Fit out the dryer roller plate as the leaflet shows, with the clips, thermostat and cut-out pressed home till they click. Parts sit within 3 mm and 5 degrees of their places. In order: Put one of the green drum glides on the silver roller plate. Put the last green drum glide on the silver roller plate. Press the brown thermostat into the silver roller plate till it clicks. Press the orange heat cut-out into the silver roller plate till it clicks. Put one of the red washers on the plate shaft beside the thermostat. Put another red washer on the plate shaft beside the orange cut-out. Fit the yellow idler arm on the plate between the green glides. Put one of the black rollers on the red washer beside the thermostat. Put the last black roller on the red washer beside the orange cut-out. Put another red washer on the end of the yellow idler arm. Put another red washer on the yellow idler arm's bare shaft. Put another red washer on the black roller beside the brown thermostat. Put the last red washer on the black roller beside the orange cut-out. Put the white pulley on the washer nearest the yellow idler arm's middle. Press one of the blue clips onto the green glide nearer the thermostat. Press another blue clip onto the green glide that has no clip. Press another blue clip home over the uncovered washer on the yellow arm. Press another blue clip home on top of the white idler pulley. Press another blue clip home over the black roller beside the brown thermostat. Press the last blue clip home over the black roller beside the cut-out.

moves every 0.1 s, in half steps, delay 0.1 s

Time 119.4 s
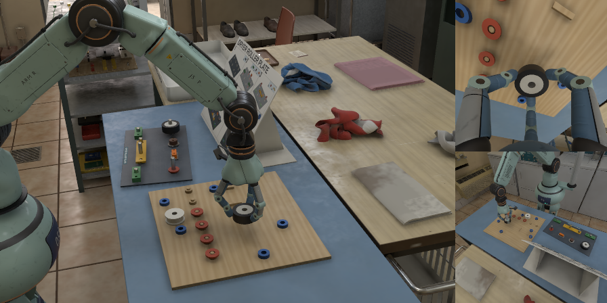C528 R504687532500600500599500516051t500467646i530518646m471517646e436568529

R443484587502502501500
R442490586
R442496586
R441498588
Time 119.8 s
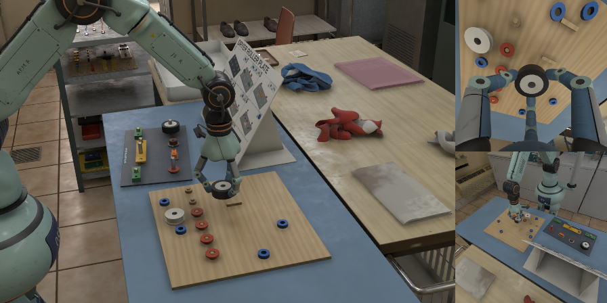C528 R491683552501600500599499515051t500467646i530518646m471517646e428561538

R441498591500502500500
R441500588
R441500588501502503500
R442500586
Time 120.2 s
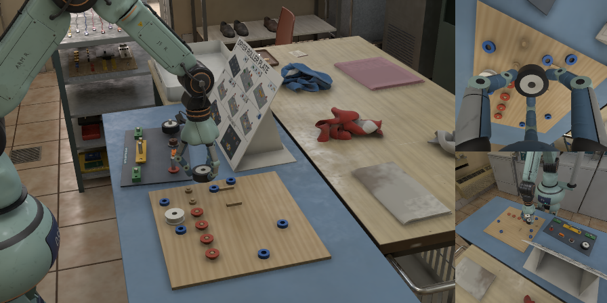C528 R478683571501600499599499514051t500467646i530518646m471517646e421557548

R442502586
R442502586
R444502586
R451502574502502501500
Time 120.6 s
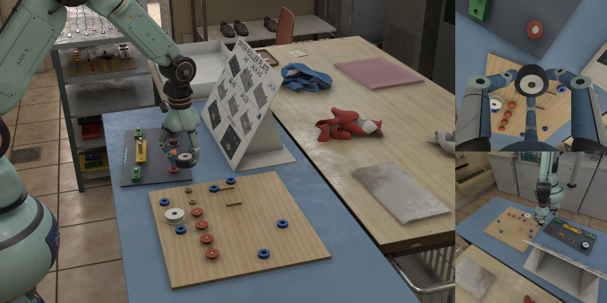C528 R464683593500600499599500514051t500467646i530518646m471517646e414557559

R461502556
R475504536
R486506520
R494506510
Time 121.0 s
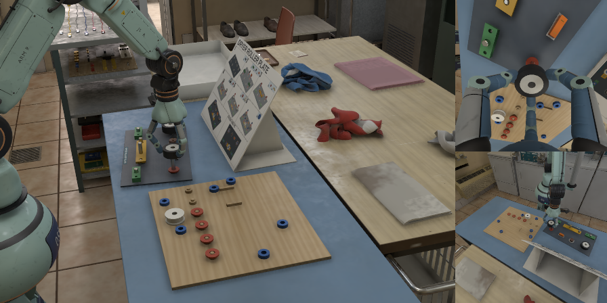C528 R456684605500600500599500513051t500467646i530518646m471517646e412558564

R500506504
hold
hold
hold
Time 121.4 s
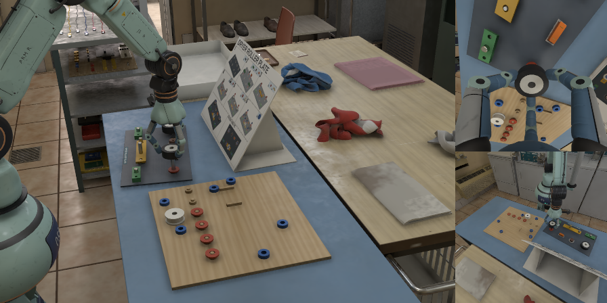C528 R456685605500600500599500513051t500467646i530518646m471517646e412558564

Ri479486491m522488491
hold
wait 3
R498504499
R498508499
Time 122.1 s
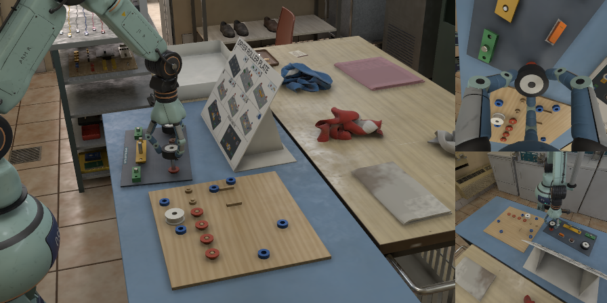C528 R456685605500600500599500513051t500467646i530517646m471517646e412558564

R500510500
R500510500
R500510500
R500510500
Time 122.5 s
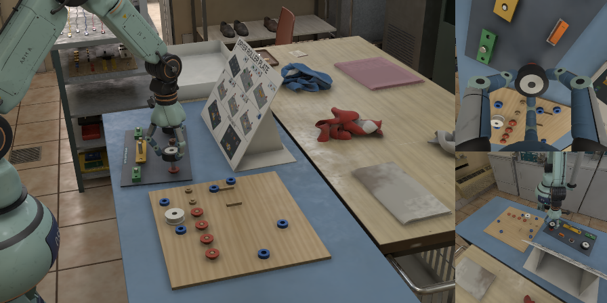C528 R456687605500600500599500513051t500467646i530517646m471517646e413559565

R500510500
R500510500
R500510500
R500510500
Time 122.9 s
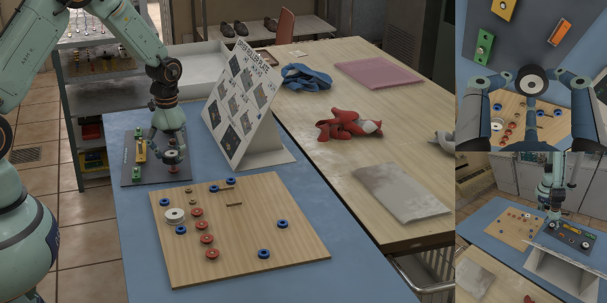C528 R456690605500600500599500513051t500467646i530517646m471517646e414560566

R501510498
R501510498
R500510500
R500510500
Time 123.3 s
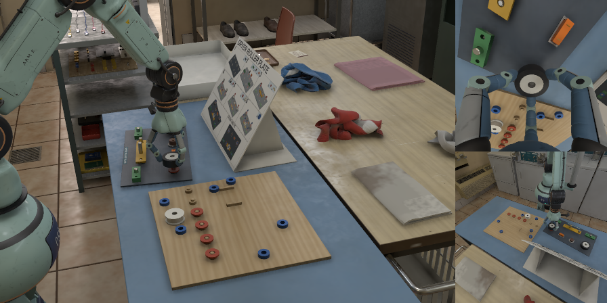C528 R456692605500600500599500513051t500467646i530517646m471517646e415561567

R500510500
R500510500
R500510500
R500510500
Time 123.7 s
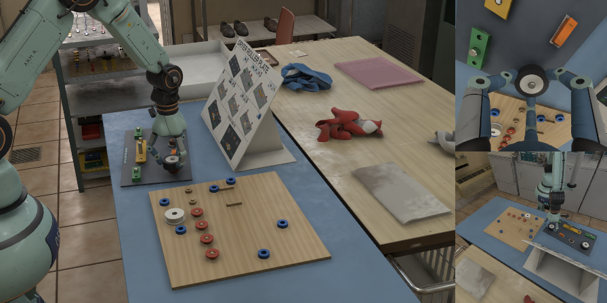C528 R456694605500600500599500513051t500467646i530517646m471517646e416563568

R500510500
R500510500
R500508500
hold
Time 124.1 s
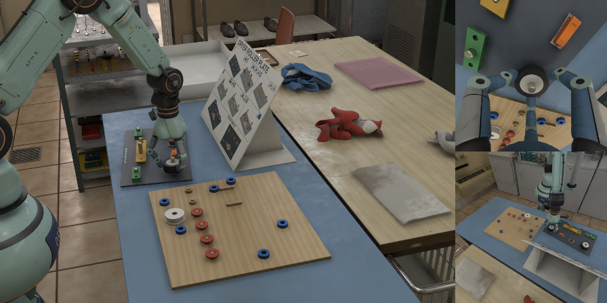C528 R456697605500600500599500513051t500467646i530517646m471517646e417564568

hold
Rt500509498i488493497m511494497
Rt500499500i499500500m501500500
Rt500498500i502501500m498501500
Rt500496500i503502500m497502500
Rt500496500i503502500m497502500
hold
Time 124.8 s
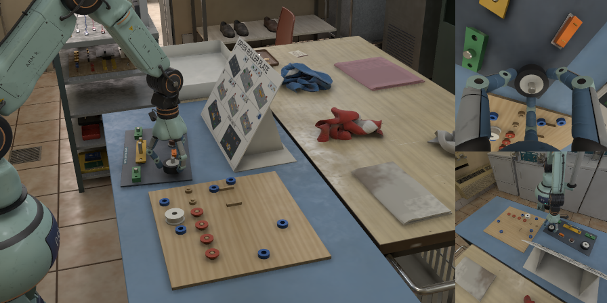C528 R456697605500600500599500513057t500464646i532518646m469518646e417564568

Rt500498500m498501500
Rm498501500
R500492500t500499500
R500476500
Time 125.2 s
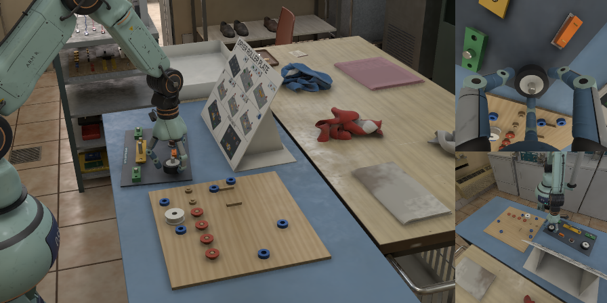C528 R456697605500600500599500513063t500461646i534520646m466520646e417564568

R505458487500504500500t500499500
R512446463500512500500
R521448438500522500500t500511500i491495500m509495500
R528464419500528500500t500504499i495497499m505497499
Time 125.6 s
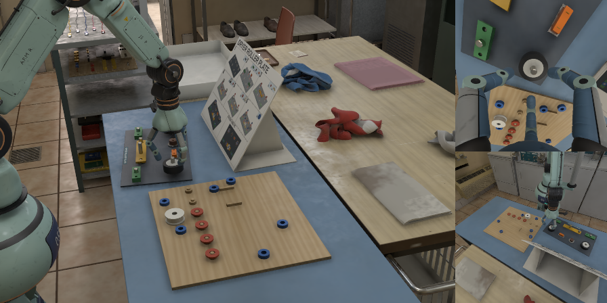C528 R458687600500600501600500507063t500460646i534520646m466520646e414559563

R532480412500532500500t500503500i497498500m503498500
R531490414497536501500t500504500i496498500m504498500
R530496416497536501500t500503501m503498501
R530500418498534499500t500504500m504498500
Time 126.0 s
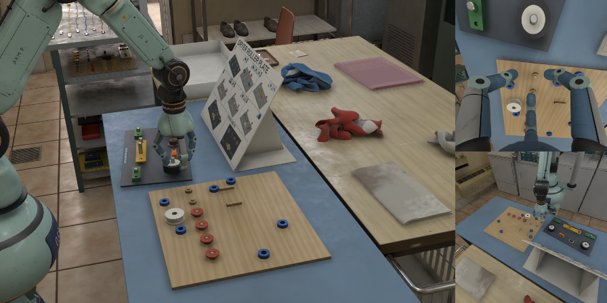C528 R465683578500600500597500478047t500469646i527516646m473516646e415554550

R530504416498534499500t500505499i494496498m506496498
R531510414499534502500t500512496i486492494m514492494
R531518414500534500500t500503499i497498499m504498499
R530528418498530499500t500497501i505503502m495503502
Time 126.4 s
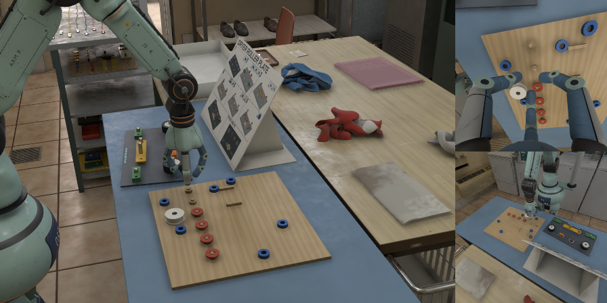C528 R471684562500600501590501456027t500477644i518510643m482510643e418554544

R524536433498524499500t500494503
R515540458498514499500i505503502m495503502
R508536477498508499500
R502526492
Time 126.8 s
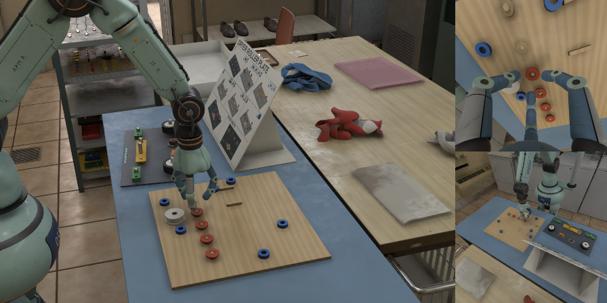C528 R475692549500600500582500443041t500471647i525514646m475514646e425558538

R501516498
R500508500
R500504500
hold
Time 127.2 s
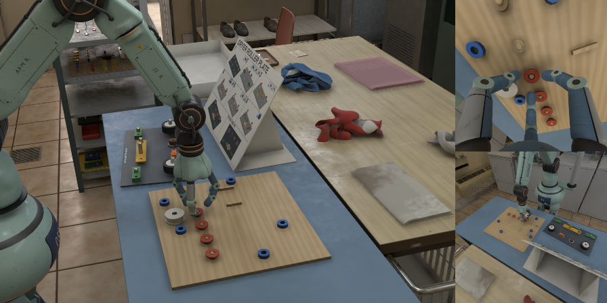C528 R476696548500600500581500442042t500471647i525514646m475515646e427560538

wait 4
R501502503
R501504505
R501508505
R501508503
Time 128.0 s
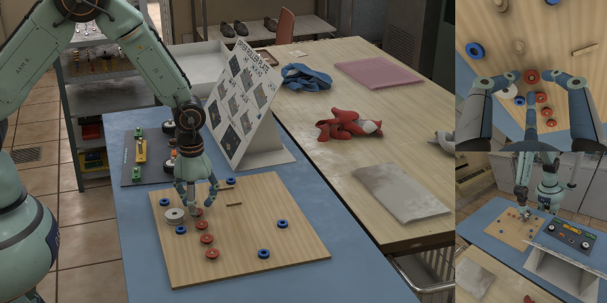C528 R476696549500600500582500442042t500471647i525514646m475515646e428561539

R500508500
R500508500
R500510500
R500510500
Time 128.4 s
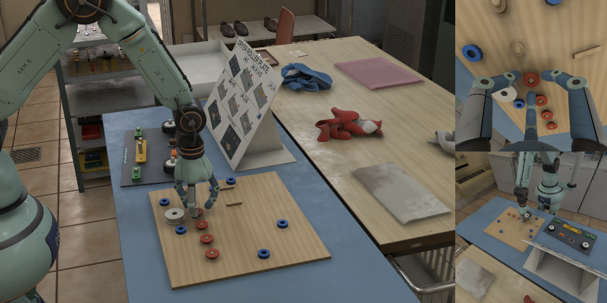C528 R476698549500600500582500442042t500471647i525514646m475515646e429562539

R500508500
R500506500
R500506500
hold
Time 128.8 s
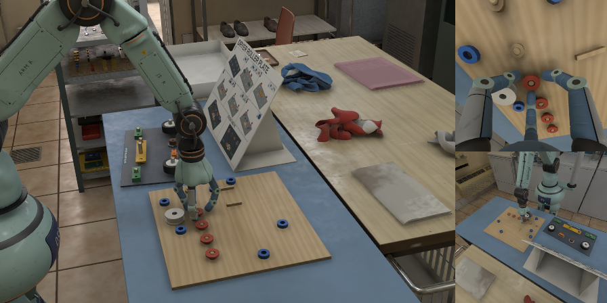C528 R476700549500600500582500442042t500471647i525514646m475515646e430563539

hold
hold
Rt500506500i496498500m504498500
hold
Rt500506500i496498500m504497500
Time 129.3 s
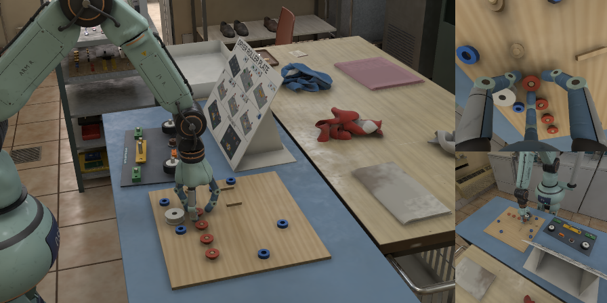C528 R476700549500600500582500442037t500474647i523514646m477514647e430563539

Rt500506500i496498500m504497500
Rt500506500i496498500m504497500
Rt500506500i496498500m504498500
Rt500503499i498499499m503499499
Rt500505497i494496497m507496497
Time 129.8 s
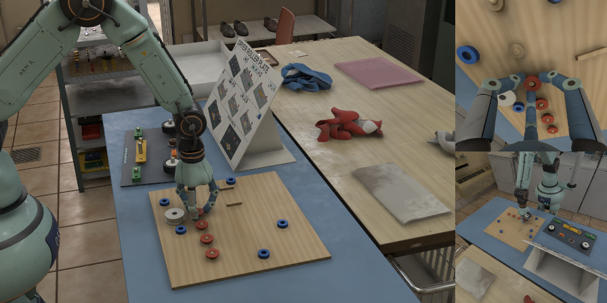C528 R476700549500600500582500442028t500481648i520512647m480511647e430563539

Rt500508495i490494495m511493494
Rt500509496i489494495m512493494
R500490500
R499472502m511493495
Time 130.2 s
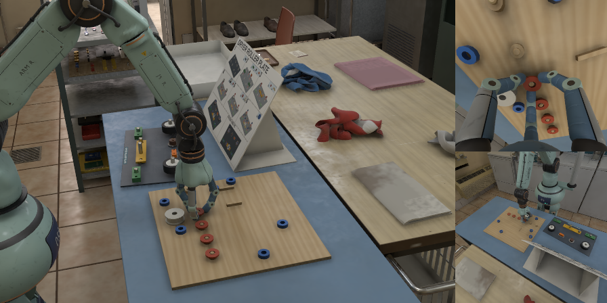C528 R476700549500600500582500442025t500482646i519511646m481511646e430563539

R490452517500498500500
R478438543500494500500
R464440567500490500500
R457456584499486502500
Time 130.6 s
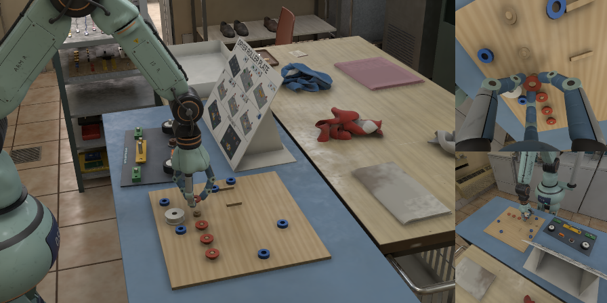C528 R474691554501600500583499444025t500482647i519511646m481511646e423557540

R452472592499482502500
R452484597502478501500
R451490599502476501500
R450494596502476501500
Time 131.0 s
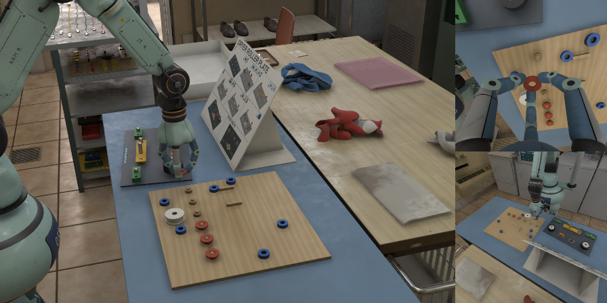C528 R463683574501600499590499456025t500482647i519511646m481511646e414552549

R449498598502476501500
R451500599502474501500
R451500599502472501500
R451500599502472501500
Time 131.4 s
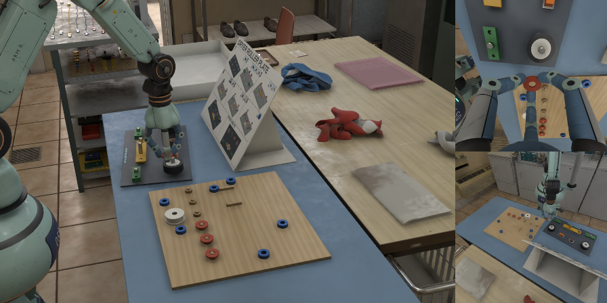C528 R451682598501600500597499476025t500482647i519511646m481511646e408554561

R450502596502474501500i489496495
R449502598502474501500
R450504600502476501500
R451506599501478503500
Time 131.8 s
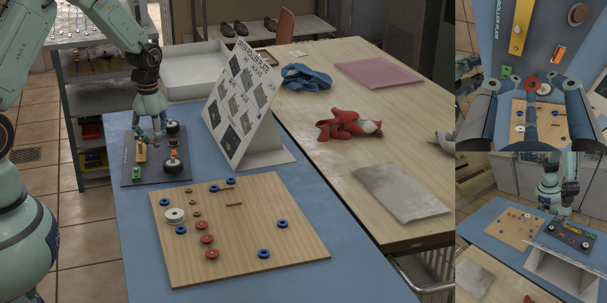C528 R441683618501600500600499494025t500482647i518511646m481511647e404556569

R450514596502480501500
R452520592502482501500
R460528578502486501500
R471534559502492501500
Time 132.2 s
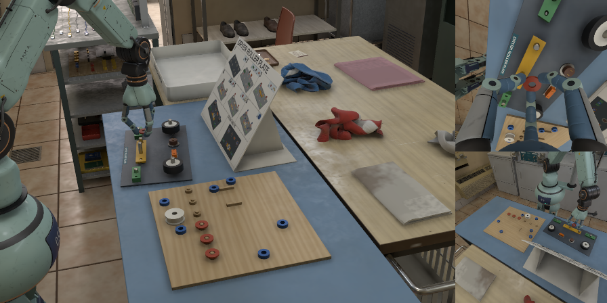C528 R430686639500600499600500510025t500482647i518511646m481511647e400563582

R482534536500496500500
R494526515
R500518504
R500510500503500499500
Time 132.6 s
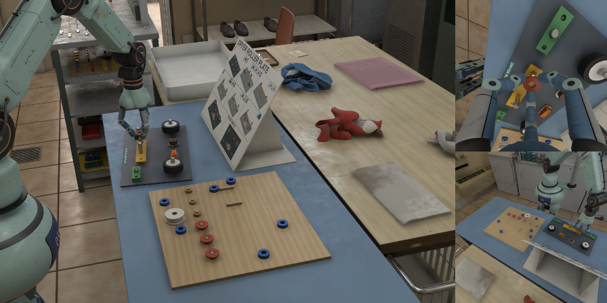C528 R426693648500600499599500514025t500482647i518511646m481511647e400570589

R500506500
hold
hold
hold
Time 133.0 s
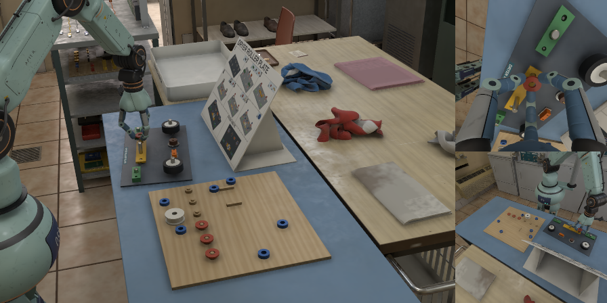C528 R426694648500600500599500514025t500482647i518511646m481511647e400571590

hold
Ri491495496m512494494
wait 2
R500502500
R497504501
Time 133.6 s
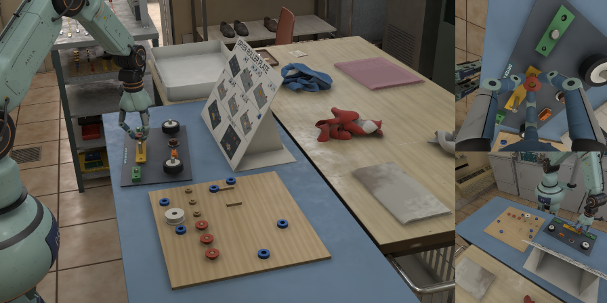C528 R426694648500600500599500514025t500482647i518511646m481511646e400571590

R496508502
R499510502
R502510501
R502510501
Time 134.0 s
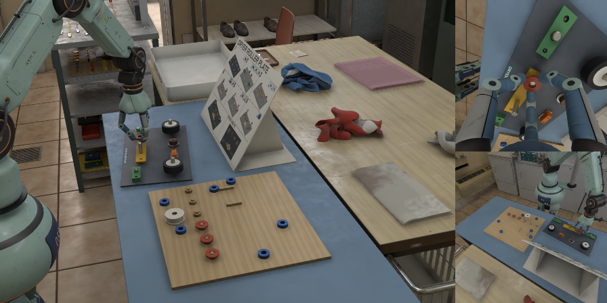C528 R425696648500600500599500514025t500482647i518511646m481511646e400572590

R500510500
R500510500i490497496m511493494
R498508499
hold
